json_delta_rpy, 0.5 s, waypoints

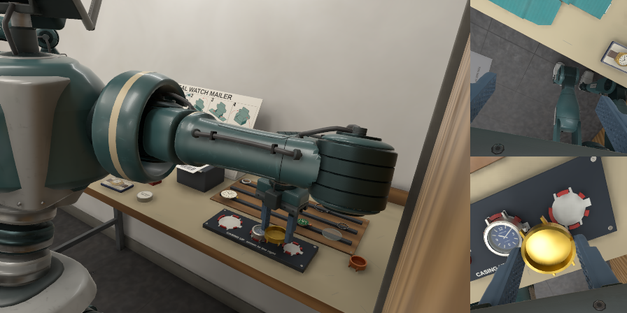R 245 -421 60, 0 0 -100, -39 -92 0, 55. L 342 293 225, 0 0 -100, 0 -100 0, 110. Base. Camera -388 -502 486, 89 27 -37, 32 -95 7

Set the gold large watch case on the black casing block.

{"right": {"position": {"x": 50.8, "y": 120.7, "z": -5.1}, "rotation": {"roll": 0.3, "pitch": -0.2, "yaw": -10.0}, "grip": 0.46}, "left": {"position": {"x": 0.1, "y": 0.1, "z": -0.3}}, "base": {"forward": 0.1, "left": 0.0, "turn_left": 0.0}}
